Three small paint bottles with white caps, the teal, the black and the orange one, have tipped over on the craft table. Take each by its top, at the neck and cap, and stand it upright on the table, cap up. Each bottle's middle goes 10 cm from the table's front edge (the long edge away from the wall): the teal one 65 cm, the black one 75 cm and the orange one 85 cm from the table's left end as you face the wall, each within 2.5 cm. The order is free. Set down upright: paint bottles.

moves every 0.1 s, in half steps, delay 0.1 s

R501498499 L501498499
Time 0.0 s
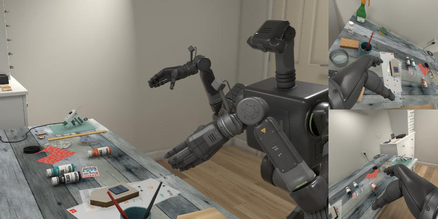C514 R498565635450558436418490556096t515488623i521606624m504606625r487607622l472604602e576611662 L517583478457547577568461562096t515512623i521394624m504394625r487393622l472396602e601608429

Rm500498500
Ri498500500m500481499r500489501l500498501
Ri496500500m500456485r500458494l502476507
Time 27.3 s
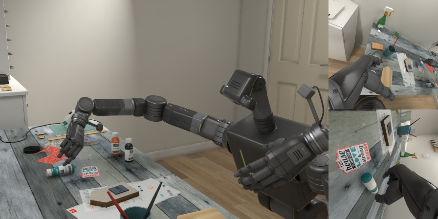C514 R407624554439574472552510415037t515511624i515582626m506544574r490540566l478539560e493588618 L557580443457547577568460562096t515512623i521394624m504394625r487393622l472396602e638612407

R490508495
hold
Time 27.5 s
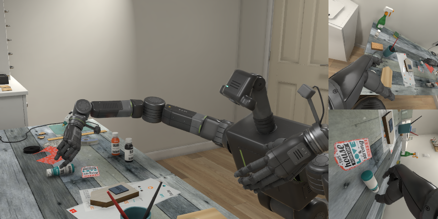C514 R405625553438573472551510415037t515511624i515582626m506544574r490540566l478539560e491589615 L557580444457547577568461562096t515512623i521394624m504394625r487393622l472396602e638612407

R500502500
R500498500
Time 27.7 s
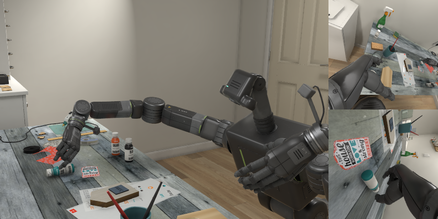C514 R405626553438573472551510415037t515511624i515582626m506544574r490540566l478539560e491589614 L557580444457547577568461562096t515512623i521394624m504394625r487393622l472396602e638612407

R500498500
hold
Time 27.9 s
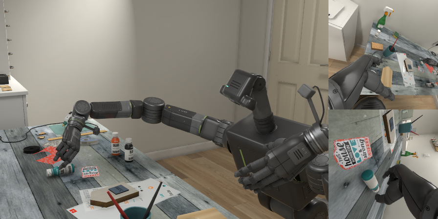C514 R405626553438573472551510415037t515511624i515582626m506544574r490540566l478539560e491590614 L557580444457547577568461562096t515512623i521394624m504394625r487393622l472396602e638612407

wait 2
R492510497t500505500i500495500
R481522493
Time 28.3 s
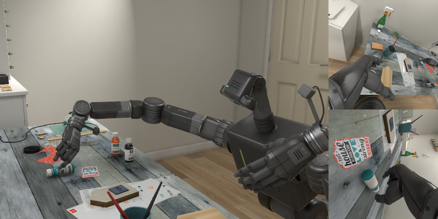C514 R405626553438573472551510415037t515511624i515582626m506544574r490540566l478539560e491590614 L557580444457547577568460562096t515512623i521394624m504394625r487393622l472396602e638612407

R475530490i500495500
R478528490t500504500i500494500
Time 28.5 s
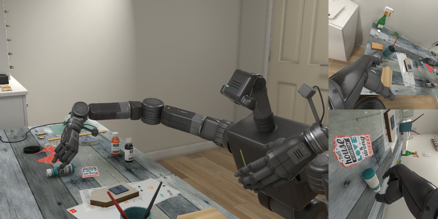C514 R403629552438573472551510415032t515514624i515578626m506544574r490540566l478539560e489591611 L557580444457547577568461562096t515512623i521394624m504394625r487393622l472396602e638612407

R483520493t500504500i500494500
R489512497t500504500i500494500
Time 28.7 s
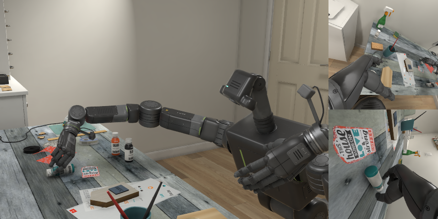C514 R400632551438573472551510415029t515516624i515576626m506544574r490540566l478539560e488593608 L557580443457547577568460562096t515512623i521394624m504394625r487393622l472396602e638612407

R493504498t500504500i500494500
R499504499t500504500i500494500
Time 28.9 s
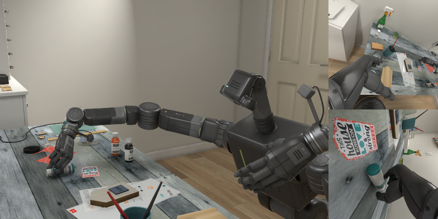C514 R398633550438573472551510415025t515518624i515572626m506544574r490540566l478539560e487594605 L557580443457547577568460562096t515512623i521394624m504394625r487393622l472396602e638612407

R501500499t500504500i500493500
Rt500505500i500493500
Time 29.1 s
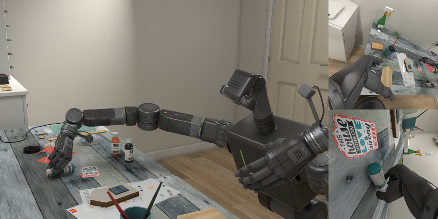C514 R398634550438573472551510415021t515520624i515569626m506544574r490540566l478539560e486594604 L557580444457547577568461562096t515512623i521394624m504394625r487393622l472396602e638612407

Rt499505500i500493500
Rt500505500i501493500
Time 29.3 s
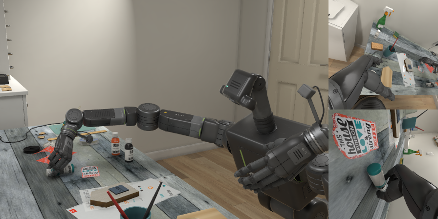C514 R398634550438573472551510415016t515523624i515565626m506544574r490540566l478539560e486594604 L557580444457547577568461562096t515512623i521394624m504394625r487393622l472396602e638612407

Rt500502500i501496499
R503492503501500499500t501503499i501495498m500500498r500500499l501500498
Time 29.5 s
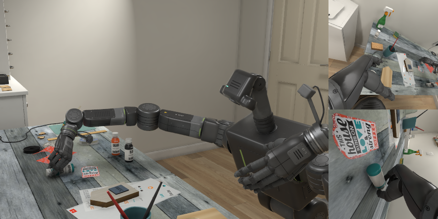C514 R398634550438573472551510415014t515524625i515563626m506544574r490540566l478539560e486594604 L557580444457547577568461562096t515512623i521394624m504394625r487393622l472396602e639612407

R503486503502500496500m500500497r500501498
R508472503502500493500t500504499i500497499r500500497l500500497
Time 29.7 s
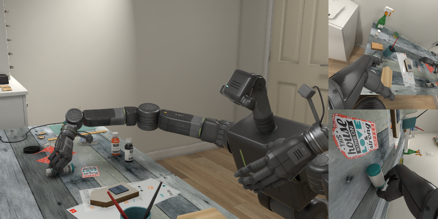C514 R398634550438574472551510415014t515523625i516562626m506544574r490540566l479539559e486594604 L557580444457547577568460562096t515512623i521394624m504394625r487393622l472396602e639612407

R514458506501502489500m500500497r500501498
R522446513502502485500
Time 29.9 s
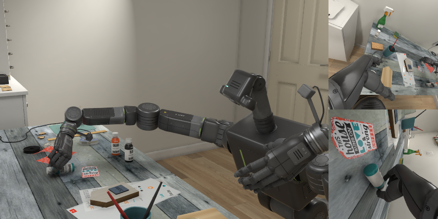C514 R398632550440575472551510415014t516523625i516561626m506544572r490541564l479539558e486593603 L557580443457547577568460562096t515512623i521394624m504394625r487393622l472396602e638612407

R529442517504502480500
R536444522504500480500
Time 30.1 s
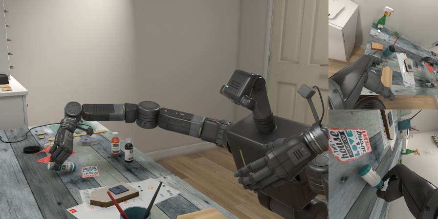C514 R400627552444578473551507414014t516523625i515562626m506544570r490541563l478539557e486591602 L557580444457547577568460562096t515512623i521394624m504394625r487393622l472396602e638612407

R543452524503500479500
R545460527504500480500
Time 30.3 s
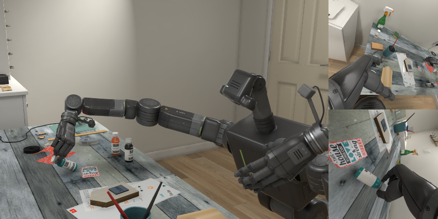C514 R404622554449582474551505414014t515524625i515562626m506544570r490541563l478539557e487588601 L557580444457547577568460562096t515512623i521394624m504394625r487393622l472396602e638612407

R543466524502500482500e508492517
R537462523502500487500 Le497500500
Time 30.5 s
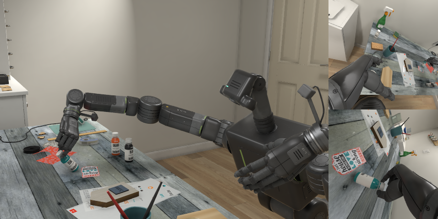C514 R408618556455586475552502414014t515524624i515562626m506544570r490541563l478539557e488585603 L557580444457547577568460562096t515512623i521394624m504394625r487393622l472396602e638612407

R531454520e510486523
R528442513
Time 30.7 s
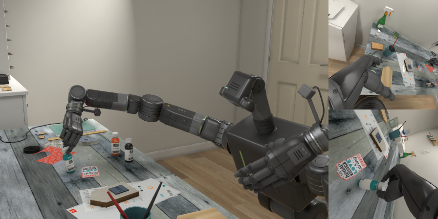C514 R412615559460589476552501414014t515524624i515562626m506544570r490541563l478539557e489585605 L557581443457547577568460562096t515512623i521394624m504394625r487393622l472396602e637613406

R522460513
R512470505
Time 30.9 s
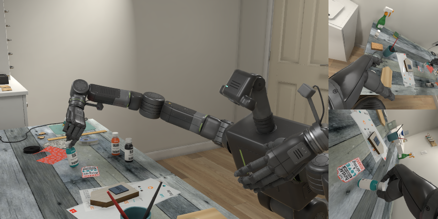C514 R415609560460589476552500414014t515524624i515562626m506544570r490541563l478539557e490582608 L557580444457547577568461562096t515512623i521394624m504394625r487393622l472396602e638612407

hold
hold
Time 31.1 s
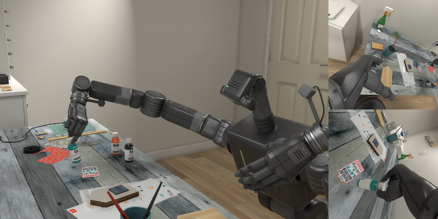C514 R416606561460589476552500414014t515524624i515562626m506544570r490541563l478539557e491581609 L557580444457547577568460562096t515512623i521394624m504394625r487393622l472396602e638612407

hold
hold
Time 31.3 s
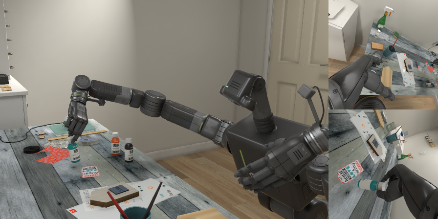C514 R416606561460589476552500414014t515524624i515562626m506544570r490541563l478539557e491581609 L557580443457547577568460562096t515512623i521394624m504394625r487393622l472396602e638612407

hold
hold
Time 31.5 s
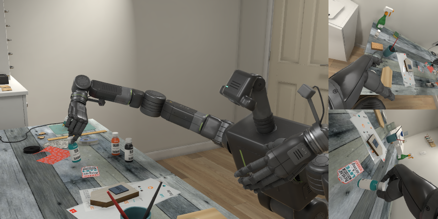C514 R416606561460589476552500414014t515524624i515562626m506544570r490541563l478539557e491581609 L557580444457547577568460562096t515512623i521394624m504394625r487393622l472396602e638612407

hold
hold
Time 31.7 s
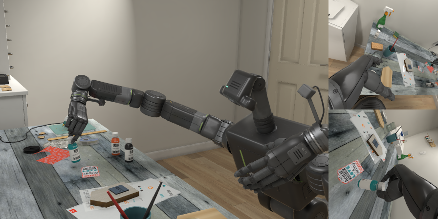C514 R416606561460589476552500414014t515524624i515562626m506544570r490541563l478539557e491581609 L557580444457547577568460562096t515512623i521394624m504394625r487393622l472396602e638612407

hold
hold
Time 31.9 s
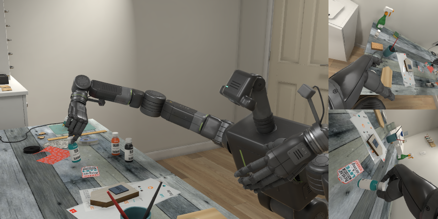C514 R416606561460589476552500414014t515524624i515562626m506544570r490541563l478539557e491581609 L557580444457547577568460562096t515512623i521394624m504394625r487393622l472396602e638612407

hold
hold
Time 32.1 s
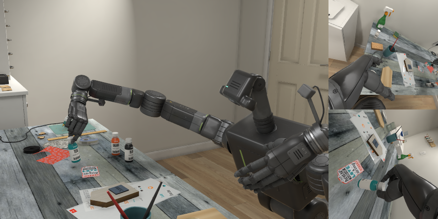C514 R416606561460589476552500414014t515524624i515562626m506544570r490541563l478539557e491581609 L557580444457547577568460562096t515512623i521394624m504394625r487393622l472396602e638612407

hold
hold
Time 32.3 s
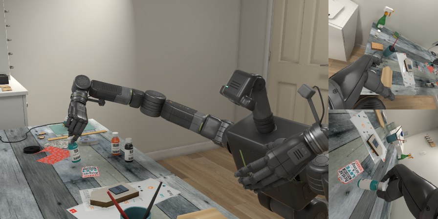C514 R416606561460589476552500414014t515524624i515562626m506544570r490541563l478539557e491581609 L557580444457547577568460562096t515512623i521394624m504394625r487393622l472396602e638612407

hold
hold
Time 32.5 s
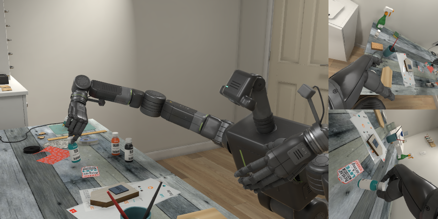C514 R416606561460589476552500414014t515524624i515562626m506544570r490541563l478539557e491581609 L557580444457547577568460562096t515512623i521394624m504394625r487393622l472396602e638612407

hold
hold
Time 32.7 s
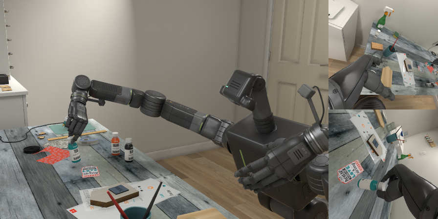C514 R416606561460589476552500414014t515524624i515562626m506544570r490541563l478539557e491581609 L557580444457547577568460562096t515512623i521394624m504394625r487393622l472396602e638612407

hold
hold
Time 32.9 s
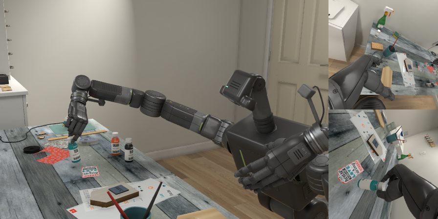C514 R416606561460589476552500414014t515524624i515562626m506544570r490541563l478539557e491581609 L557580444457547577568460562096t515512623i521394624m504394625r487393622l472396602e638612407

hold
hold
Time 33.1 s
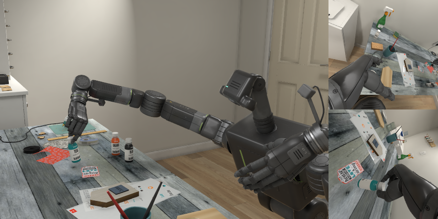C514 R416606561460589476552500414014t515524624i515562626m506544570r490541563l478539557e491581609 L557580444457547577568460562096t515512623i521394624m504394625r487393622l472396602e638612407

hold
hold
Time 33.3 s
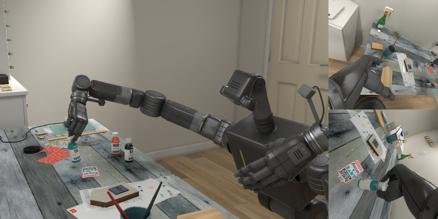C514 R416606561460589476552500414014t515524624i515562626m506544570r490541563l478539557e491581609 L557580444457547577568460562096t515512623i521394624m504394625r487393622l472396602e638612407

hold
hold
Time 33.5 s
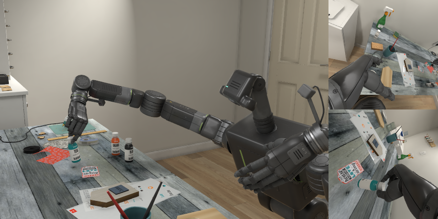C514 R416606561460589476552500414014t515524624i515562626m506544570r490541563l478539557e491581609 L557580444457547577568460562096t515512623i521394624m504394625r487393622l472396602e638612407

R515496502
R532498503499500501500
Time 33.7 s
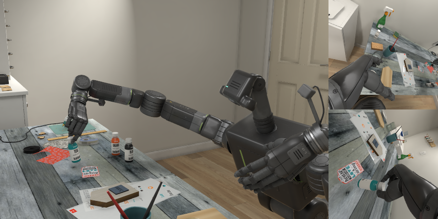C514 R416606561460589476552500414014t515524624i515562626m506544570r490541563l478539557e491581609 L557580444457547577568460562096t515512623i521394624m504394625r487393622l472396602e638612407

R555498507497500505500
R573500510495500507500
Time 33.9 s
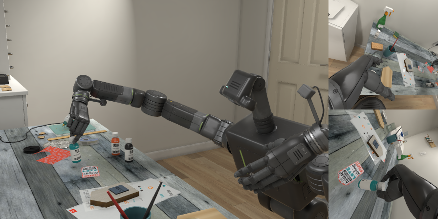C514 R418606561460589476552500414014t515524624i515562626m506544570r490541563l478539557e493581613 L557580443457547577568460562096t515512623i521394624m504394625r487393622l472396602e638612407

R593500511492500509500
R606502510491500511500
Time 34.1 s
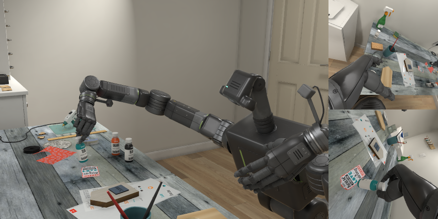C514 R425606562458587475552501414014t515524624i515562626m506544570r490541563l478539557e497583623 L557580444457547577568460562096t515512623i521394624m504394625r487393622l472396602e638612407

R614502511491500511500
R616502509491500511500
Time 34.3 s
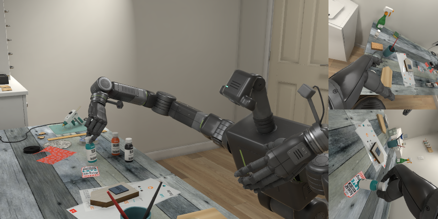C514 R435606563454584473551500414014t515524624i515562626m506544570r490541563l478539557e504587634 L557580444457547577568461562096t515512623i521394624m504394625r487393622l472396602e638612407

R614504511491498514500
R614504511491498514500
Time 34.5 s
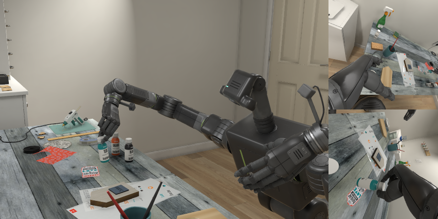C514 R447607564450582470551500414014t515524624i515562626m506544570r490541563l478539557e511593643 L557580444457547577568461562096t515512623i521394624m504394625r487393622l472396602e638612407

R606506510491498511500
R597508510492498509500
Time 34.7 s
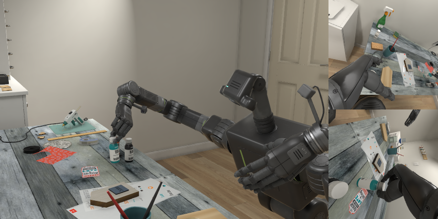C514 R458607565446578467551499414014t515524624i515562626m506544570r490541563l478539557e517601650 L557580444457547577568460562096t515512623i521394624m504394625r487393622l472396602e638612407

R582514507495498507500
R568516507497500505500e543542521
